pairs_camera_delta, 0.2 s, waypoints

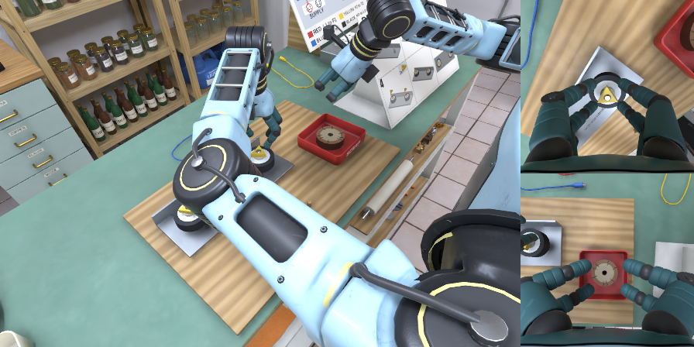R 165 -191 736, -28 40 87, 66 -58 47, 34, tips 19 -25 109, 19 25 110, -19 25 109, -19 -25 109. L -4 -83 724, 8 65 75, 99 5 -15, 27, tips 19 22 131, 19 -22 131, -19 -22 131, -19 23 131. Base. Camera 562, -8 -69 -72

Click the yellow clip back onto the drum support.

R: position x=+0 y=+0 z=+0 grip=-1 thumb thumb_x=+0 thumb_y=+0 thumb_z=+0 index index_x=+0 index_y=+0 index_z=+0 middle middle_x=+0 middle_y=+1 middle_z=+1 ring ring_x=+0 ring_y=-1 ring_z=+0 | L: position x=+0 y=+1 z=+1 rotation rx=-0.2 ry=-0.7 rz=-0.7 grip=-18 thumb thumb_x=-1 thumb_y=-7 thumb_z=-2 index index_x=+0 index_y=+11 index_z=-3 middle middle_x=+0 middle_y=+11 middle_z=-3 ring ring_x=+0 ring_y=-11 ring_z=-3 | base forward=+0 left=+0 turn_left=+0.0
